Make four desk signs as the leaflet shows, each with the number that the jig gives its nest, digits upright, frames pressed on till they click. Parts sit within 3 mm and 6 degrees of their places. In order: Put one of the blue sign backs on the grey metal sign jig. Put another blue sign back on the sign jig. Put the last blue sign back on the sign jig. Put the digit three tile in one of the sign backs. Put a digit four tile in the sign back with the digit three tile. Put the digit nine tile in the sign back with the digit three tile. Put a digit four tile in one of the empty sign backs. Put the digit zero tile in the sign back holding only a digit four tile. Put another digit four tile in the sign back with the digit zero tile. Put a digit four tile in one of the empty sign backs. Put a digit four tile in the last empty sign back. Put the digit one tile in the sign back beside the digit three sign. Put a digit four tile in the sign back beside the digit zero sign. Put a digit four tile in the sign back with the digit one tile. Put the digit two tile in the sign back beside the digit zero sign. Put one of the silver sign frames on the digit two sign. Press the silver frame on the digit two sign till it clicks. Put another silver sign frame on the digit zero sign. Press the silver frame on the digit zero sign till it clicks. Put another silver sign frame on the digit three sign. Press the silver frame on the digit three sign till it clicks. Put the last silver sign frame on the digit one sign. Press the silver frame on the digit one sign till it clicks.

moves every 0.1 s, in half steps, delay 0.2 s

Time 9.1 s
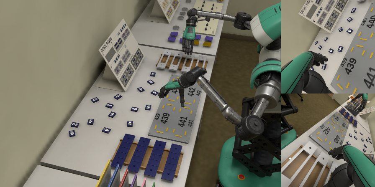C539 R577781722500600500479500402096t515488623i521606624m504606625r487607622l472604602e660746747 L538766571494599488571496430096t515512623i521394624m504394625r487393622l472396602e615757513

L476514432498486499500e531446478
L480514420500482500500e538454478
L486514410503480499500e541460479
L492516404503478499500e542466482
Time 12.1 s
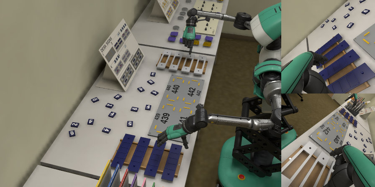C539 R577781722500600500479500402072t515488623i515606624m506544575r490540568l479539561e660746747 L536781512500600500596500472096t515512623i521394624m504394625r487393622l472396602e641739502

Li495500500m502555462r502563467l506554496
Lm502540457r503550448l507560468
Li498500500m502516470l505537455
Lm501504488l501510466
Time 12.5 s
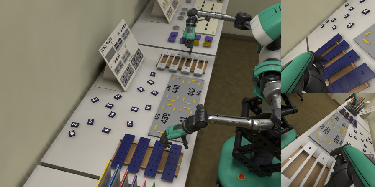C539 R577781722500600500479500402072t515488623i515606624m506544574r490540566l479539560e660746747 L536781512500600500596500472076t515512623i517395624m505448598r489451601l476439605e641739502

Lm500501494l500500486
Li500501500m500500495r500499495l500499494
Rt500506502i500495502 L501506498t500494502i500506502
Rt500511502i500489502 L504518497498500499500t500489501i500511501
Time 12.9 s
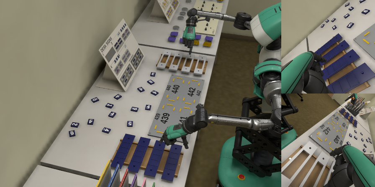C539 R577781722500600500479500402072t515488623i515606624m506544574r490540566l479539560e660746747 L536781512500600500596500472072t515512623i515395624m506457577r490461570l478462563e641739502

Rt500511501i500489501 L504538497t500489501i500515498
Rt500510499i500488496 L504558497t500490499i500511495
Rt500508496i500490491 L501570498t500491495i500510488
Rt500510490i500488484 L503574499t500489489i501511485
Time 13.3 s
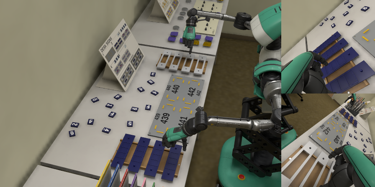C539 R577781722500600500479500402054t515499625i515593626m506544574r490540566l479539560e660746747 L536786512500600499596499472053t515501625i515410624m506456574r490460566l479461560e642739502

Rt500512483i500493489 L502564501t500488484i500507490
Rt500508487i500497492 L502548501t500492488i500503494
Rt500504492i500498497 L500528500t500496493i500502498
Rt499502500i500496499r500500499l500500499 Lt499498500i500503499l500500499
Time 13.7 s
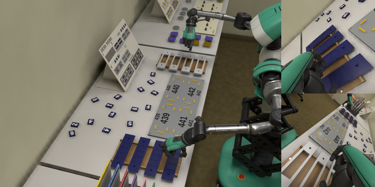C539 R577781722500600500479500402033t516514611i516579610m506544574r490540566l479539560e660746747 L536800512501600499596499472032t516486611i516422609m506456574r490460566l479461560e641739502

Rt501510499i502490497m500500497r500500497l500500497 Lt501487497i502513496m500500498r500500497l500500498
Rt500500499i500500499m500499500r499500500l501500500 Lt500497499i500503499m500501500r500500499l501500500
Rm500500501r500500501 Lt501502499i500496501m500500501r500500501
L500502500t500506500i499492502l500500501
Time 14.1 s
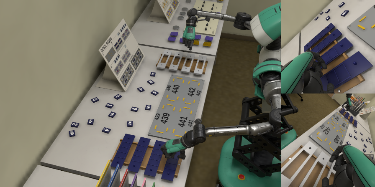C539 R577781722500600500479500402023t516520608i517572607m506544573r490540564l478539558e660746747 L536802512500600499596499472019t516477607i517431606m506456573r490460565l478461559e641739502

L502512501
L502522501499500502500
L502528501
L500526500
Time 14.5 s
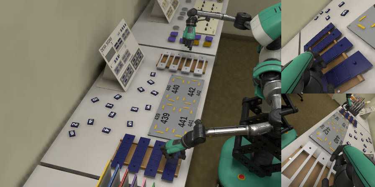C539 R577781722500600500479500402030t516516607i516577607m506544574r490540566l479539560e660746747 L536804512500600499596499472027t516482607i516423608m506456574r490460566l479461560e641739502

L500520500
L500514500
L502508501
hold
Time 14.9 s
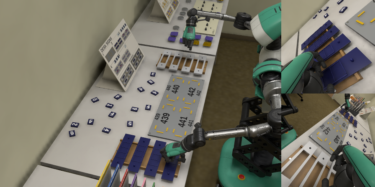C539 R577781722500600500479500402030t516516607i516577607m506544574r490540566l479539560e660746747 L536808512500600499596500472028t516482607i516423608m506456574r490460566l478461560e640739502

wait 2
Lt500495500i500505500
hold
Lt501496500i500502500
Lt500499499i500502499
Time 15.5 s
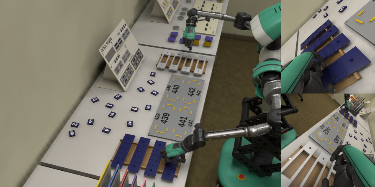C539 R577781722500600500479500402030t516516607i516577607m506544574r490540566l479539560e660746747 L536809512499600499596500472026t516481607i516424607m506456574r490460566l478461560e640739502

Lt500497499i500504499m500500498r500500498l500500498
Li501505499m500500497r500500497
L500494500m500500497r500500497l501500497
L500482500t500495499i501505499m500500497r500500497
L501468510i501506498m500500497l501499498e513504498
L506456526t501493498m500500497r500499498l500499498
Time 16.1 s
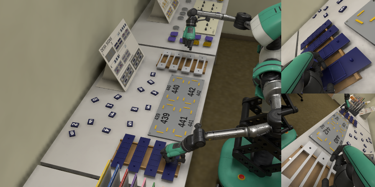C539 R577781722500600500479500402030t516516607i516577607m506544574r490540566l479539560e660746747 L536809512500600499596500472025t516481607i517426608m506456571r490460563l479461557e640739502

L512458552
L519468577500502500500t501492498i501508498m500500497r500499498l500499498
L527482604
L531490620t500491497i501509497m500499497r499499498l500499498
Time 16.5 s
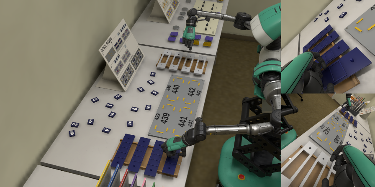C539 R577781722500600500479500402030t516516607i516577607m506544574r490540566l479539560e660746747 L537802517499600499596500472025t517481607i517426608m506456568r490459561l479460555e642739501

L532494632503500499500
L532498635t500489497i501510496r500499498l500500498
L532500635
L533502633501502498500i502511496m500500498r500499498l500500499
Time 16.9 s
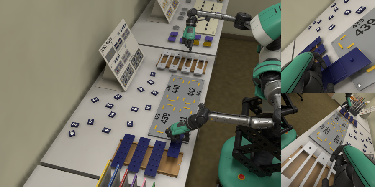C539 R577781722500600500479500402030t516516607i516577607m506544574r490540566l479539560e660746747 L543799539499600498596500471025t517480607i516426608m506455565r490458559l478459553e644737501

L533502626
L531506613
L525514594501500498500
L518522574
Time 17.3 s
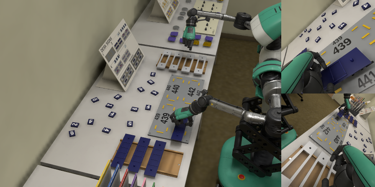C539 R577781722500600500479500402030t516516607i516577607m506544574r490540566l479539560e660746747 L550800565500600498596500471025t517480607i517426608m506455563r490457557l478459551e636739503

L512528548
L509530525
L504520509
L501508503
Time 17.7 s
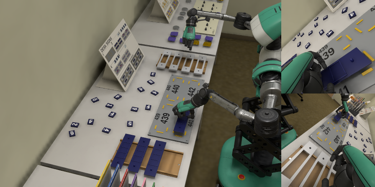C539 R577781722500600500479500402030t516516607i516577607m506544574r490540566l479539560e660746747 L554804581500600498596499471025t517480607i517426608m506455563r490457557l478459551e627742506

hold
L501500498
hold
L501500498
L499504497502498501500
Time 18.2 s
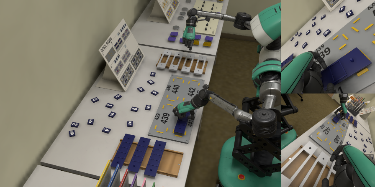C539 R577781722500600500479500402030t516516607i516577607m506544574r490540566l479539560e660746747 L555807582500600498596500471025t517480607i517426608m506455563r490457557l478459551e626743506

L497510496503496502500
L497512496
L498510499
L500510500
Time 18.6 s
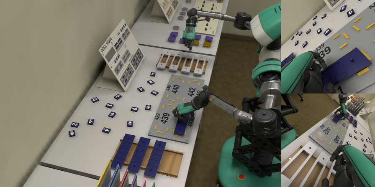C539 R577781722500600500479500402030t516516607i516577607m506544574r490540566l479539560e660746747 L554808581499600500596501473025t517480607i517426608m506455563r490457557l478459551e626743506

L502510501
hold
hold
hold
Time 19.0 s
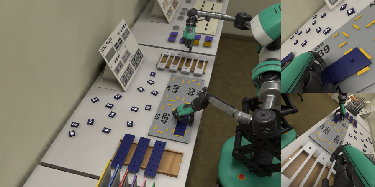C539 R577781722500600500479500402030t516516607i516577607m506544574r490540566l479539560e660746747 L554810581499600500596501473025t517481607i517426608m506455563r490457557l478459551e626744506

Lt500492498i501508497
L500498500t500498499i500502499
L500496500t500501500i500499500
L500494500t499502500i500498500
L501482498
L497472494t500501500m500501504r500502502l500501502
L483466472499500502500m500502507r500503504l500501503
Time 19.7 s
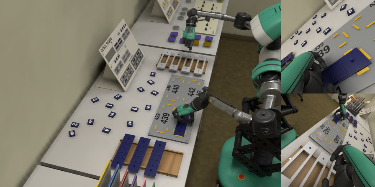C539 R577781722500600500479500402030t516516607i516577607m506544574r490540566l479539560e660746747 L554810581499600500596501473027t516481607i517425608m506455563r490457557l478459551e626743506

L470468447m500502507r500502506
L454476417m500500506r500500505l501501506
L441484396m500499504r500500504e525494491
L432492380498500499500m500499503e517500494
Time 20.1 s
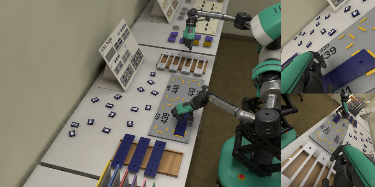C539 R577781722500600500479500402030t516516607i516577607m506544574r490540566l479539560e660746747 L550803574499600500596501473027t516482607i517424608m506457570r490460562l478460554e631741504

L426496370r500500502e508504498
L424500366497502501500m500500501
L425502367
L429500373
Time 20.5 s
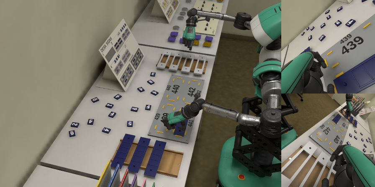C539 R577781722500600500479500402030t516516607i516577607m506544574r490540566l479539560e660746747 L538801554500600500596500472028t516482607i517424608m506456573r490460565l479461559e633741504

L437504383497500501500
L447508402
L459514422
L471520449
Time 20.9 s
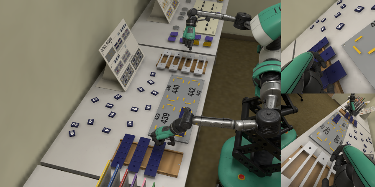C539 R577781722500600500479500402030t516516607i516577607m506544574r490540566l479539560e660746747 L524802529500600500596500471028t516482607i517424608m506456574r490460566l479461559e628742505

L484522471
L494516490
hold
hold
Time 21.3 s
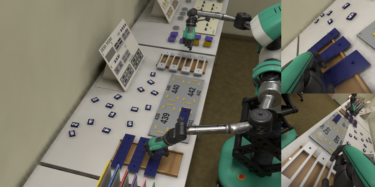C539 R577781722500600500479500402030t516516607i516577607m506544574r490540566l479539560e660746747 L517805518500600499596500471028t516482607i517424608m506456574r490460566l479461559e622744508

hold
L503504499
L503510499
L502512501
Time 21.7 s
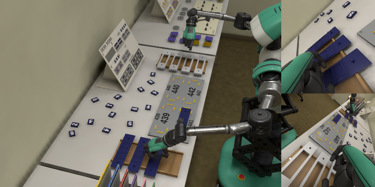C539 R577781722500600500479500402030t516516607i516577607m506544574r490540566l479539560e660746747 L517806517500600499596500471028t516482607i517424608m506456574r490460566l479461559e622745508

L500510500
L500506500
hold
hold
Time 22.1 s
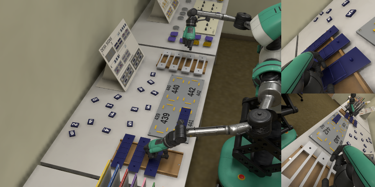C539 R577781722500600500479500402030t516516607i516577607m506544574r490540566l479539560e660746747 L517808517500600499596500471028t516482607i517424608m506456574r490460566l479461559e622745508

Lt500495500i500505500
hold
Li500505500
Lt500498499i500502499
Lt501496498i501504498m500500498r500500498l500500499
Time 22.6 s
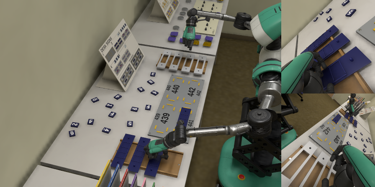C539 R577781722500600500479500402030t516516607i516577607m506544574r490540566l479539560e660746747 L517809517499600499596500471025t516481607i516426608m506456574r490460566l479461559e622745508

Lm500500497r500500497l500500498
L500494500t500496499m500500497l500500497
L500480500t500495499i501505499m500500497r500499498
L503466511
L513456530t500494499i501507499m500500497r500499498l500499498
L524458559
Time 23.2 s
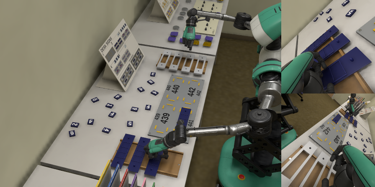C539 R577781722500600500479500402030t516516607i516577607m506544574r490540566l479539560e660746747 L517808517500600499596500471025t517481607i517426607m506456570r490460562l478460556e622745508

L536468587t500492498i500508498m500500497r500500497l501499498
L545482612
L553492628t500490497i501509496m500499498r500499498l500499498
L555496636
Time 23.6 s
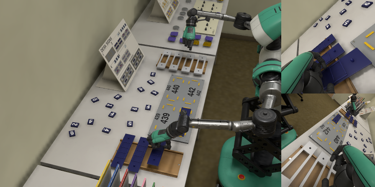C539 R577781722500600500479500402030t516516607i516577607m506544574r490540566l479539560e660746747 L521800527499600498596500471025t516481607i517426608m506456567r490459560l478459554e626743506

L557498637t501489497i502511496m500499498r500499498
L557498637
L558500638
L558500638m500500499r499499499l500500499
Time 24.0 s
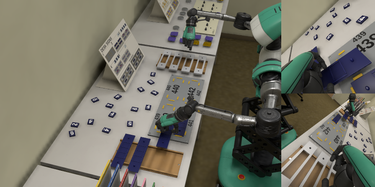C539 R577781722500600500479500402030t516516607i516577607m506544574r490540566l479539560e660746747 L532799553499600498596500472025t516481607i516426608m506455565r490458558l478459552e629741505

L558500638
L557500637e435518530
L557500637e424518542
L557496637e413518557
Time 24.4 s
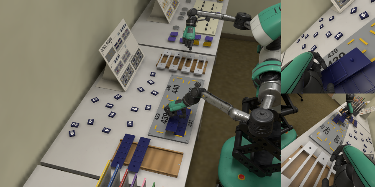C539 R577781722500600500479500402030t516516607i516577607m506544574r490540566l479539560e660746747 L544799580499600497596501472026t517481607i517426608m506455563r490457557l478458552e622744508

L558502638e407524572
L557500637501502498500e406524587
L557500637
L556502630
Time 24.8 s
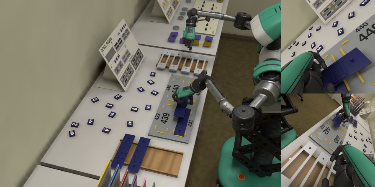C539 R577781722500600500479500402030t516516607i516577607m506544574r490540566l479539560e660746747 L556800607499600497596501472025t517481607i517426608m506455563r489457557l478458551e605748519

L552506620
L546512603e450520607
L537520585e465516592
L525524558500500500500
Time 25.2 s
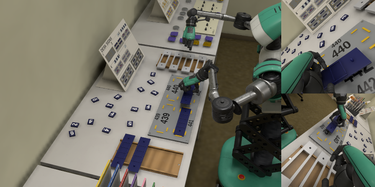C539 R577781722500600500479500402030t516516607i516577607m506544574r490540566l479539560e660746747 L567800633499600498596500471025t517481607i517426608m506455563r489457557l478458551e589754541

L513530530
L506524510
hold
L502502501
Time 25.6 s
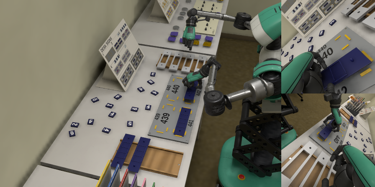C539 R577781723500600500479500402030t516516607i516577607m506544574r490540566l479539560e660746747 L572805646499600497596500472025t517481607i517426608m506455563r489457557l478458551e584757555

hold
hold
L499504497504500500500
L499508497509500500500
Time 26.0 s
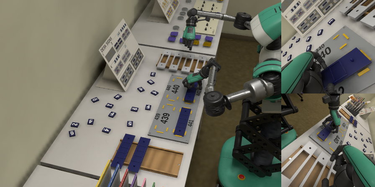C539 R577781722500600500479500402030t516516607i516577607m506544574r490540566l479539560e660746747 L573807646499600497596500471025t517481607i517426608m506455563r489457557l478458551e584758555

L500510496508500502500
L501510498
L500510500
L500512500
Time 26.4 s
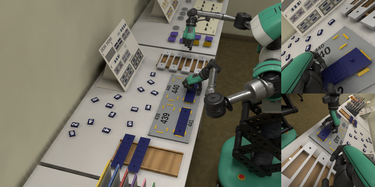C539 R577781722500600500479500402030t516516607i516577607m506544574r490540566l479539560e660746747 L572808646498600501596502471025t517481607i517426608m506455563r489457557l478458551e585760553

hold
hold
hold
Lt499491498i501508497r500500499
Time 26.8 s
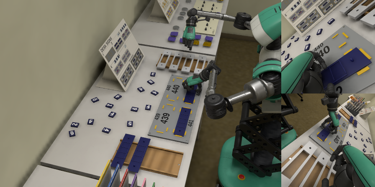C539 R577781722500600500479500402030t516516607i516577607m506544574r490540566l479539560e660746747 L572810646498600502596503471026t517481607i517426608m506455563r489457557l478458551e586760553

L500498500t500497499i500503499
L500496500t500501500i500499500r500500501
L500494500t500502500r500500501
L501484498i500498500
L497472494t500501500i500498500m500501503r500500502l500501502
L486466476m500501507r500502504l501502503
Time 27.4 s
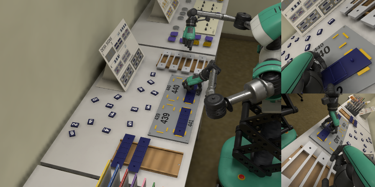C539 R577781722500600500479500402030t516516607i516577607m506544574r490540566l479539560e660746747 L572809646498600502596502471027t517482607i517425608m506455563r490457557l478458551e586760553

L472468452t499500500m500502507r500500504l501502504e515472449
L456478423m500500506r500502505l501502503e529470420
L443484404m500500504r500501504l501501503e544472405
L434494388498500499500r500502503e557474397
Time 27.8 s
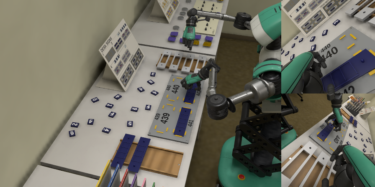C539 R577781723500600500479500402030t516516607i516577607m506544574r490540566l479539560e660746747 L568803640498600502596503471028t516483607i517424608m506457570r490458561l478461555e587757548

L427494379m500500502r500500502l500500502
L424498373i499500500r500500502
L425500371l500500501
L425498371l500499501
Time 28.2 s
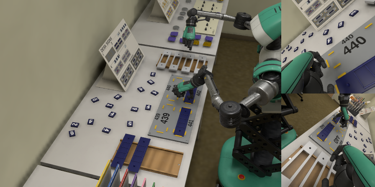C539 R577781722500600500479500402030t516516607i516577607m506544574r490540566l479539560e660746747 L555802618499600501596502471028t516483607i517424608m506457574r490460565l479462558e597751528

L425500371498500499500
L425500371
L424500373497500501500
L425498371
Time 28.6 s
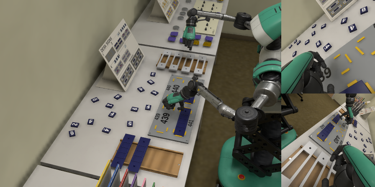C539 R577781722500600500479500402030t516516607i516577607m506544574r490540566l479539560e660746747 L540802592500600501596501471028t516483607i516424608m506457574r490460566l478461559e610748515

L425498371
L425500371
L425500371497498501500
L425500371
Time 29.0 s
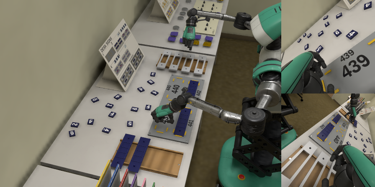C539 R577781722500600500479500402030t516516607i516577607m506544574r490540566l479539560e660746747 L524802567500600500596500471028t516483607i516424608m506457574r490460566l478461559e616746511

L426500374e475502516
L431502381497500501500e467502523
L437502392e458506529
L448510409e456512533
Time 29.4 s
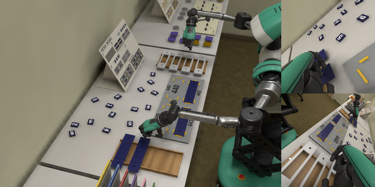C539 R577781722500600500479500402030t516516607i516577607m506544574r490540566l479539560e660746747 L509802542500600500596500471028t516483607i516424608m506457574r490460566l478461559e614747513

L459514427
L473520453497500501500
L486522476
R502498501 L495514493
